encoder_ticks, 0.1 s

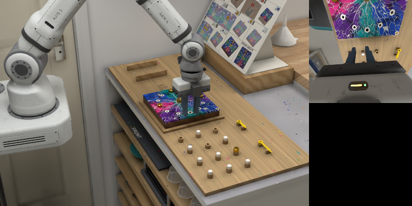R joints 16 33 108 0 39 64, 548 -143 88, -1 1 -100, 99 16 -1, 28. Torso joints 555. Base. Camera 115 -1494 952, 20 84 -51, 97 -24 -2
2235,2429,3278,2052,2493,2776,28,555,0,0,2048

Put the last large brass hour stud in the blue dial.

2284,2482,3174,2048,2542,2731,28,555,0,0,2048
